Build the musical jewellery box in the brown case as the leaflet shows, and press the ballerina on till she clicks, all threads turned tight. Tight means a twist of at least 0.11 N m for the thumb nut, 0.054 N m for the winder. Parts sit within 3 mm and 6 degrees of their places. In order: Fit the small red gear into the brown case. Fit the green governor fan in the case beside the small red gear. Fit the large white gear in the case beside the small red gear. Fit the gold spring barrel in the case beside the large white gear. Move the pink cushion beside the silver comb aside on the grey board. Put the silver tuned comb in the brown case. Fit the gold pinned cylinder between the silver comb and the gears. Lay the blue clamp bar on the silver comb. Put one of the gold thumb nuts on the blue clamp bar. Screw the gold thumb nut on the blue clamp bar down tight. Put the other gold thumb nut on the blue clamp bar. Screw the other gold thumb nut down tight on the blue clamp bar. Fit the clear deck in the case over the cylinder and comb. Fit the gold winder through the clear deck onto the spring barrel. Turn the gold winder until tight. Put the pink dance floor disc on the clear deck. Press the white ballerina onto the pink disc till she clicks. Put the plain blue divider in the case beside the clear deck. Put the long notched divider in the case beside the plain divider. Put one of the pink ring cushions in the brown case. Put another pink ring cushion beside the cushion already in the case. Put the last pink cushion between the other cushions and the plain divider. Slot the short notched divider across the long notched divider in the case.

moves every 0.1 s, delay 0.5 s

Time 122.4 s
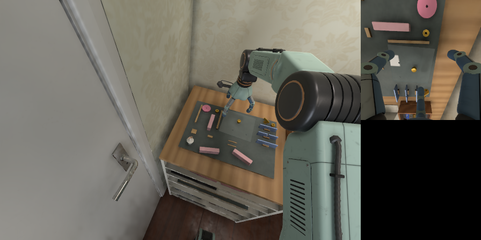C555 R568648375500600500577500564118t500433647i559533647m443533646e561550296

R516500497500505500500i496497500m505497500
R516500497500505500500i491495500m505497500
R516500496499505499500i495498500m505497500
R516500496499505499500i495498500m505497500
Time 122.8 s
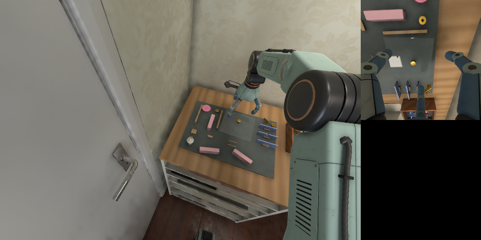C555 R574648373500600500581500559115t500427647i555532647m448530646e563549295

R516500496500505500500i496497500m505497500
R516500496500505500500i496497500m505497500
R516500496500505500500i496497500m504498500
R516500496500505500500i495498500m504498500
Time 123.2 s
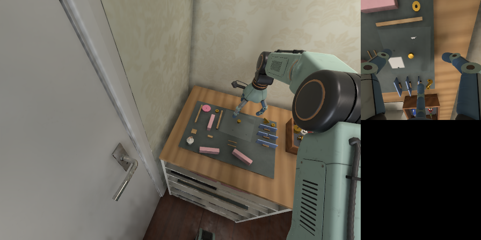C555 R582648371500600500585500552104t500427647i547527647m454526646e567549294

R516500496500505500500i496498500m504498500
R516500496500504500500i491495500m504498500
R516500496500504500500i496497500m504498500
R516500496500505500500i496497500m504498500
